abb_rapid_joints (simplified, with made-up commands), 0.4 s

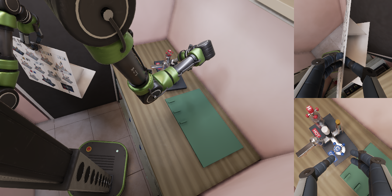R joints 51 18 86 47 -106 60, 500 -561 1066, 39 -12 -92, -28 -96 1, 37, tips 0 -28 146, 12 26 147, -12 26 147. L joints -8 -4 142 -5 -103 160, 404 223 1198, -4 29 -96, 94 -32 -13, 0, tips 0 7 144, 12 -6 146, -12 -7 146. Torso joints 827. Base. Camera -175 -321 1671, 56 -4 -82, 5 -100 8
T_ROB_R: MoveAbsJ [50.5,18.0,86.2,46.8,-105.8,59.7], v10, fine, tool0;
T_ROB_R: g_MoveTo 37.0;
T_ROB_R: Set_thumb [0.0,-28.1,145.8];
T_ROB_R: Set_index [11.5,25.9,146.6];
T_ROB_R: Set_middle [-11.5,25.9,146.7];
T_ROB_L: MoveAbsJ [-8.1,-4.3,142.2,-5.4,-103.1,159.9], v10, fine, tool0;
T_ROB_L: g_MoveTo 0.0;
T_ROB_L: Set_thumb [0.0,7.3,144.5];
T_ROB_L: Set_index [11.5,-6.1,145.5];
T_ROB_L: Set_middle [-11.5,-6.8,145.8];
Set_torso [827.1];
Set_base [0.0,0.0,0.0];

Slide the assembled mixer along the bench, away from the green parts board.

T_ROB_R: MoveAbsJ [57.4,2.3,97.9,59.4,-91.7,40.4], v200, fine, tool0;
T_ROB_R: g_MoveTo 36.6;
T_ROB_R: Set_thumb [0.0,-27.8,145.9];
T_ROB_R: Set_index [11.5,25.7,146.5];
T_ROB_R: Set_middle [-11.5,25.6,146.5];
T_ROB_L: MoveAbsJ [-8.2,-4.2,142.3,-5.4,-103.1,160.0], v10, fine, tool0;
T_ROB_L: Set_thumb [0.0,-17.3,129.9];
T_ROB_L: Set_index [11.5,17.0,131.5];
T_ROB_L: Set_middle [-11.5,16.6,132.4];
